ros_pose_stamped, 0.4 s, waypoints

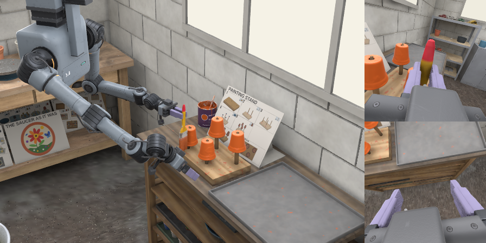R 735 -298 1177, 39 52 -76, 80 -59 0, 94. L 519 225 1120, 94 -35 -3, -35 -94 1, 20. Base. Camera 1303 -1848 2300, -31 82 -48, 94 35 -1
right_pose: {position: {x: 0.7345, y: -0.2983, z: 1.1771}, orientation: {x: -0.838, y: -0.423, z: -0.307, w: 0.154}}
right_gripper: {position: 0.0940}
left_pose: {position: {x: 0.5189, y: 0.2253, z: 1.1197}, orientation: {x: 0.706, y: -0.122, z: 0.686, w: 0.127}}
left_gripper: {position: 0.0201}
base: {forward: 0.0000, left: 0.0000, turn_left: 0.000}

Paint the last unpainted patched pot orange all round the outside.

right_pose: {position: {x: 0.7344, y: -0.2978, z: 1.1770}, orientation: {x: -0.838, y: -0.423, z: -0.307, w: 0.154}}
left_pose: {position: {x: 0.5163, y: 0.2434, z: 1.1623}, orientation: {x: 0.709, y: -0.122, z: 0.684, w: 0.123}}
left_gripper: {position: 0.0001}
base: {forward: 0.0000, left: -0.0001, turn_left: 0.000}
